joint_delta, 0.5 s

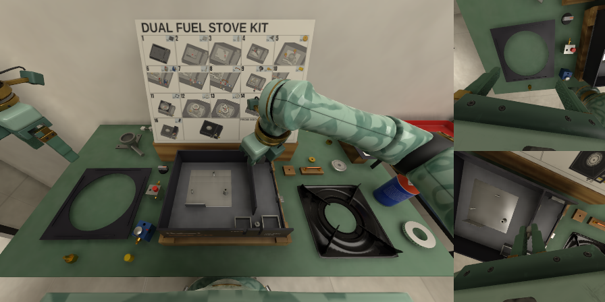R joints 78 30 -69 121 114 -125 92, 425 -77 184, 18 11 -98, 58 -82 1, 10. L joints 86 79 -62 113 143 -133 63, 401 413 256, -1 0 -100, -34 -94 0, 110. Torso joints 314. Base. Head 0 50. Camera 153 0 545, 64 0 -76, 0 -100 0

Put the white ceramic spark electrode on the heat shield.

R406376449464367520463490 L502500500500502499501500 B500500500
